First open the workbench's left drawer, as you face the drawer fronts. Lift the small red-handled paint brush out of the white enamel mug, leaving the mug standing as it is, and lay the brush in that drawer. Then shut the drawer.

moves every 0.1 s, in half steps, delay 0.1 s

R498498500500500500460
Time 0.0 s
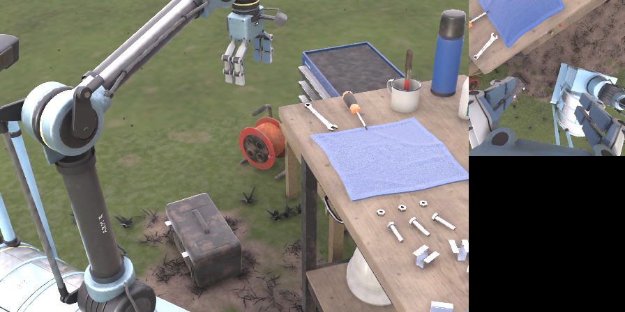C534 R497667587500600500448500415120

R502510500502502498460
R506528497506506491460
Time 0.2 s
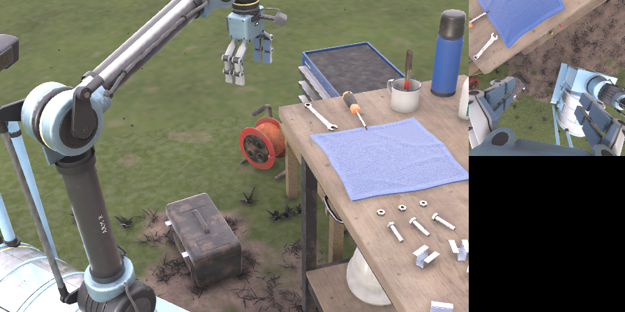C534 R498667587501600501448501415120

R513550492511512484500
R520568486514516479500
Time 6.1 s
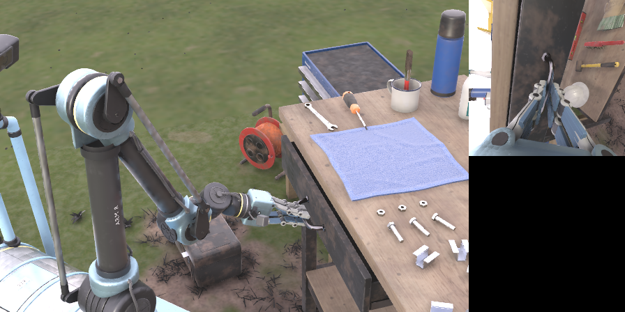C534 R523764566588542522459591490011

R410498476498498509500
R412498476498500509500
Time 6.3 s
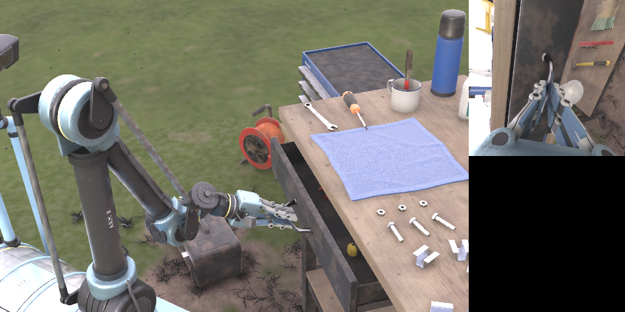C534 R512764563587545521456589490011

R412498476496500509500
R412498476496498509500
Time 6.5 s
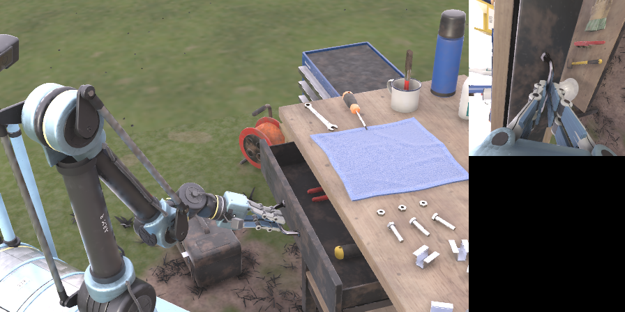C534 R504764561585548521454588489012

R414500475498498509500
R416500477498498509500
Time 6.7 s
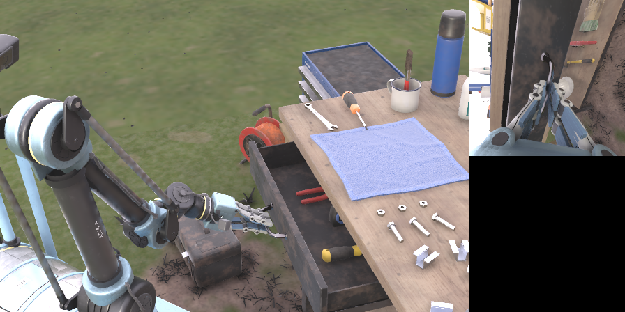C534 R496764559584550521451587489012

R420500476498498509500
R435500480497498507500
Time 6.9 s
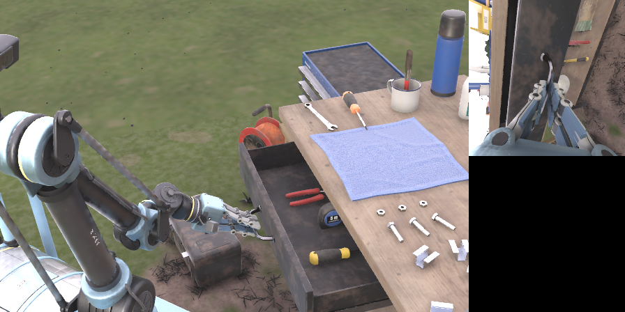C534 R488764557583552521449585488012

R452500484497498505500
R474500491
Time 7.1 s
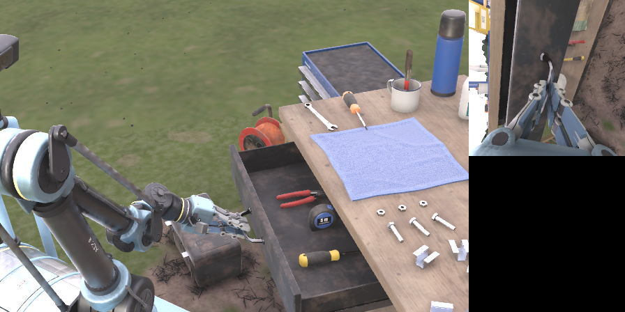C534 R483764556582553521448585488012

hold
hold
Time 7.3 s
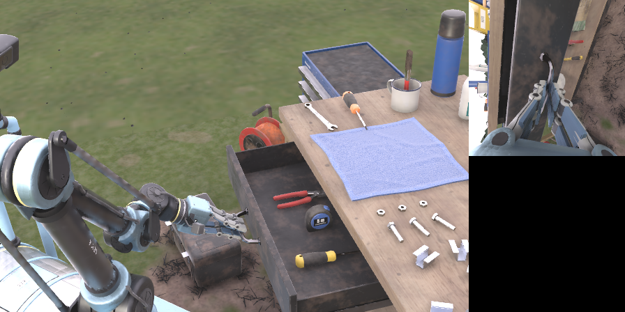C534 R482764556582554521448584488012

R491502496498500500538
hold
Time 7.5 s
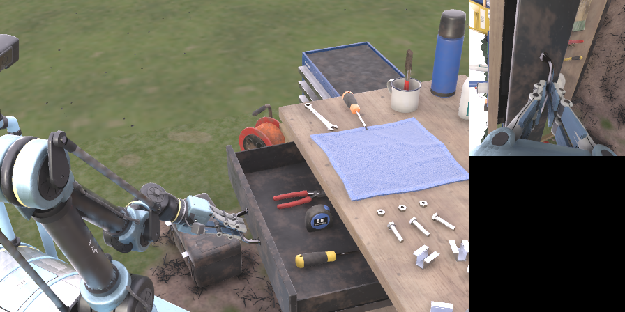C534 R482764556582554521448584488011

hold
R496500499
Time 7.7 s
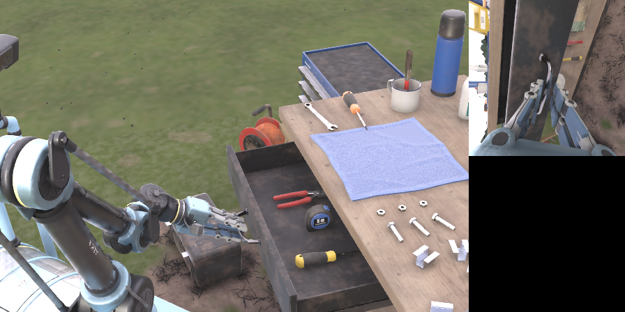C534 R482764555582554520448584488046

hold
hold
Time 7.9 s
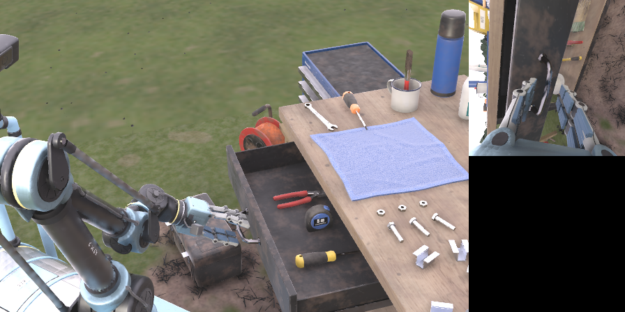C534 R482764555582554520448584487050

R494496501
R482486499
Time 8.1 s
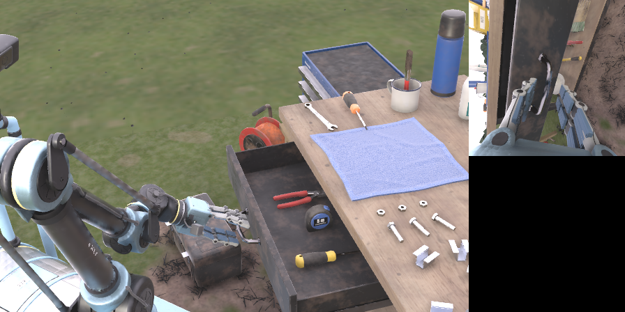C534 R482764555582554520448584487050

R467472498498500500500
R464454503494498499500
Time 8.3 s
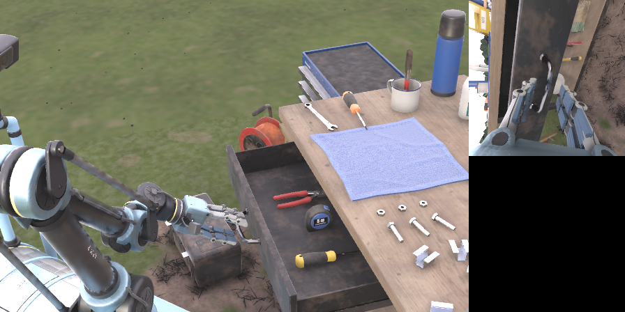C534 R478761555582554520447584487050

R472436511489494496500
R490418524484490493500
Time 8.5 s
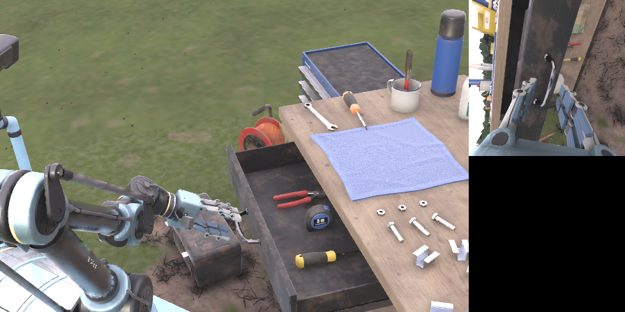C534 R476756555582554519448584484050

R507406535480490491500
R514402544478488490500
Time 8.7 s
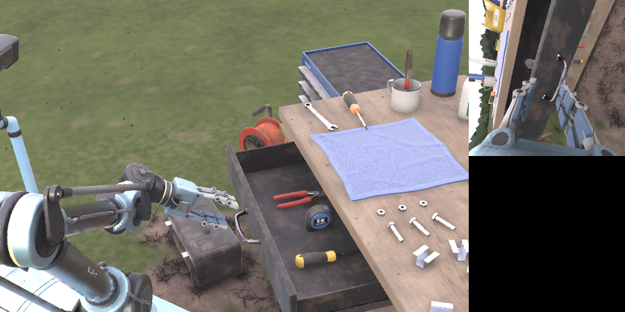C534 R476747558582554519451584477050

R519402545477488488500
R525406548477488488500
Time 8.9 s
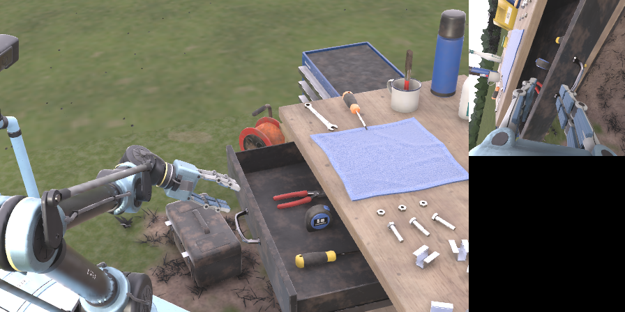C534 R477737562583553518454583468050

R534410553477488488500
R546420559475486486500
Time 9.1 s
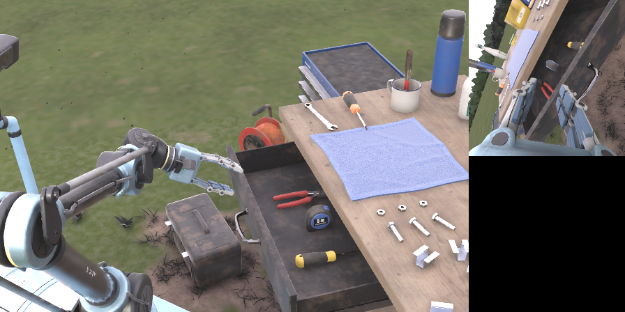C534 R480727567584551517459581459050

R555432565473486487500
R565446567475488486500
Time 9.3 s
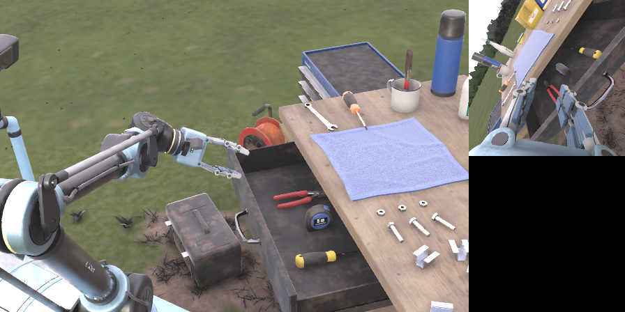C534 R486719573585549517464579450050

R574458570475488488500
R578472569475488488500
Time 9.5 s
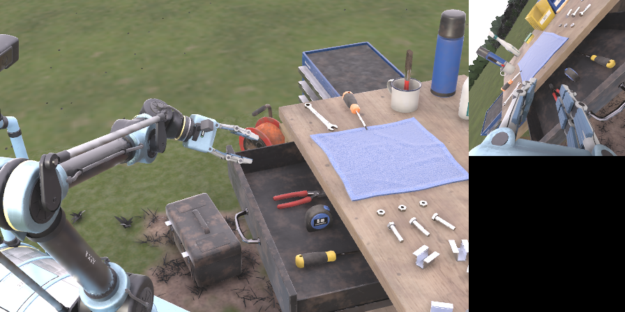C534 R495713582587547516471574439050

R580482570477488488500
R582488570477488488500
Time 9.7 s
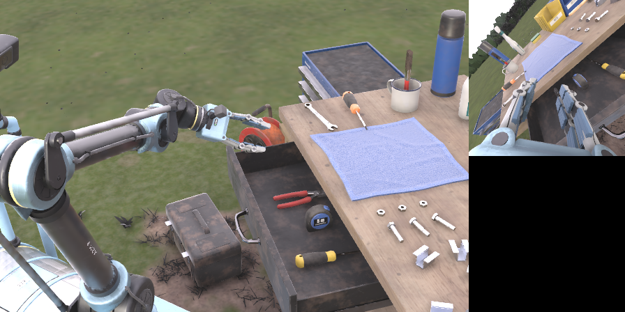C534 R502712587588546515475570433050

R584488570478488490500
R584488568478488490500
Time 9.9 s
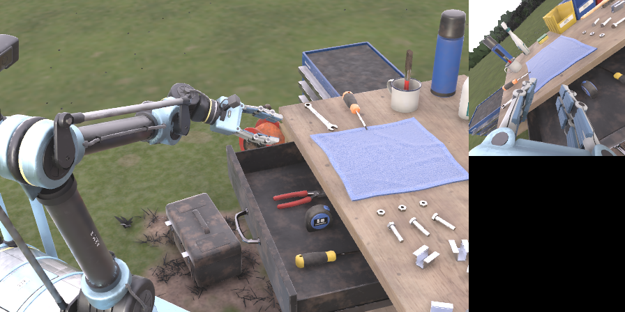C534 R511711595589544516481565427050

R584488568478488490500
R584488570478488490500
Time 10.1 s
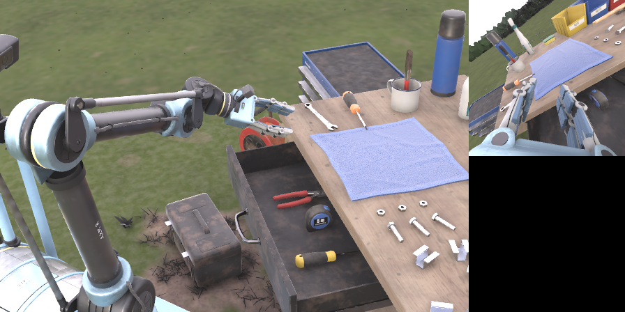C534 R520710601589542516486560421050

R584488570478488490500
R584490568479488488500
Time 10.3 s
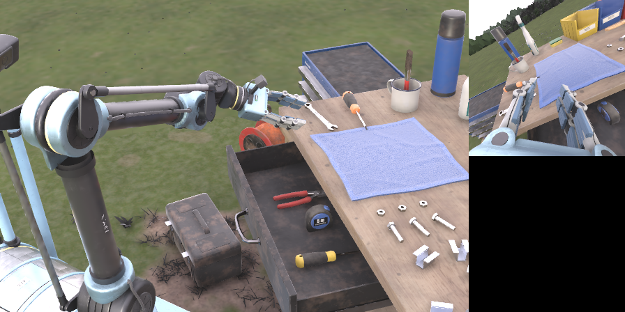C534 R531708610590540516492552415050

R584490568479488488500
R584490570478488490500
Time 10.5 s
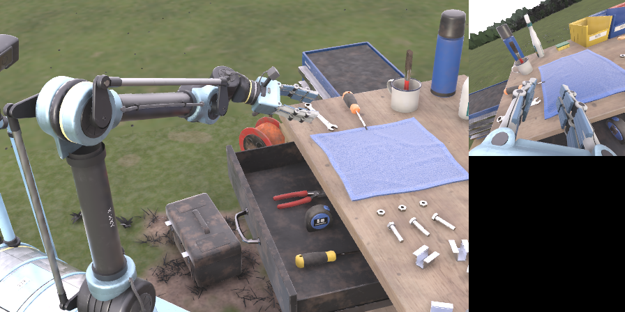C534 R537707615591538517497547412050

R584488570478488490500
R584488568478488490500
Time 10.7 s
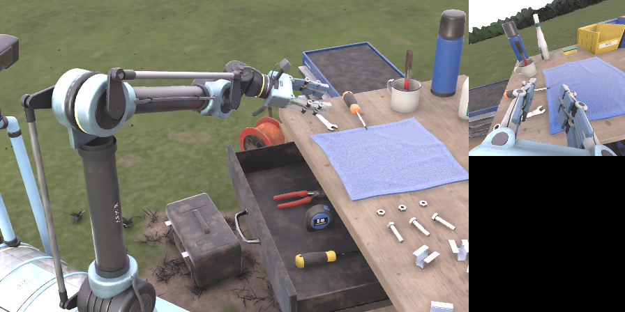C534 R546706623591537518502539408050

R584488568478488490500
R586490569477488488500
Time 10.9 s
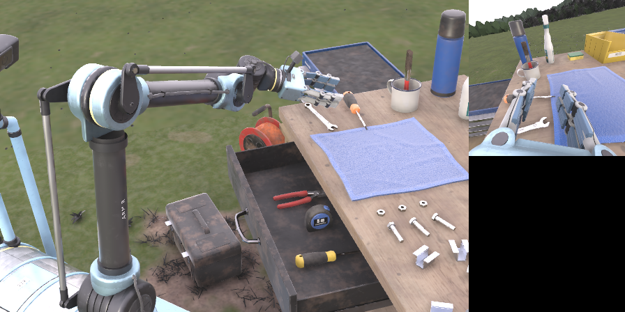C534 R557705631592535519508530405050

R584490570477488488500
R584490570478488490500
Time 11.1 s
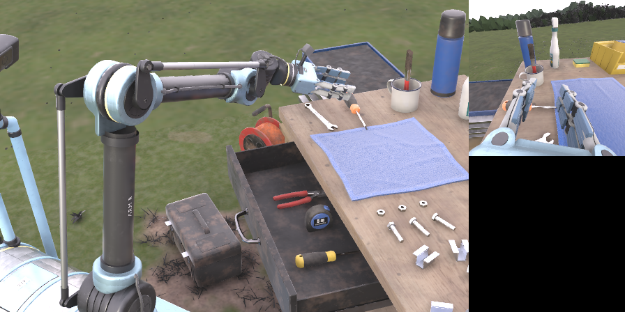C534 R564704637592533520512523404050

R584490568478490490500
R581490566480490490500
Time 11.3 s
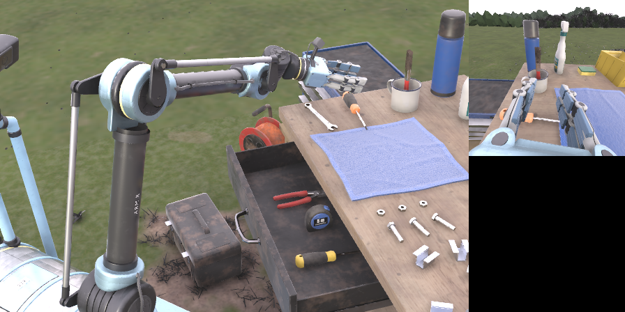C534 R575703646592532521517513402050

R574492559482490489500
R557492546484490493500
